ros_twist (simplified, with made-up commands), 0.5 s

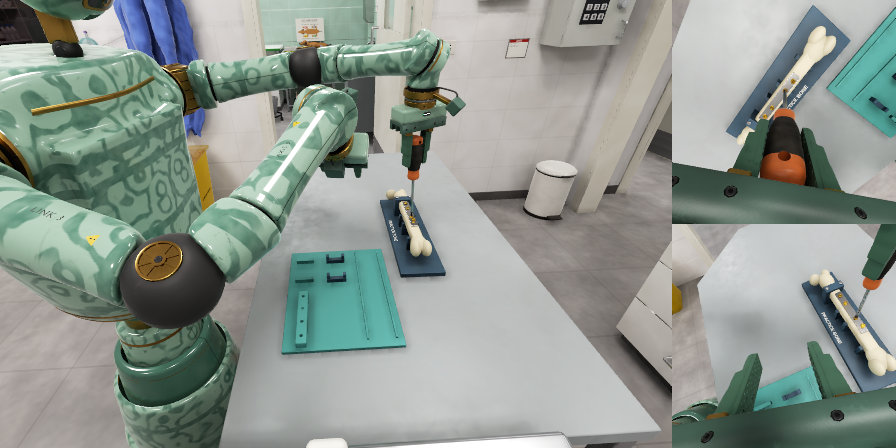R 477 118 1071, 1 71 -71, 100 -1 1, 50. L 623 227 1057, 0 3 -100, -82 -57 -2, 33. Base. Camera 572 -495 1345, -15 82 -54, 99 16 -3

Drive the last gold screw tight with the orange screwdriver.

right_twist: {linear: {x: 0.000, y: 0.000, z: 0.000}, angular: {x: 0.00, y: 0.00, z: 0.00}}
right_gripper: {position: 0.050}
left_twist: {linear: {x: -0.004, y: -0.018, z: 0.028}, angular: {x: -0.04, y: -0.01, z: 1.54}}
left_gripper: {position: 0.000}
cmd_vel: {linear: {x: 0.000, y: 0.000}, angular: {z: 0.000}}
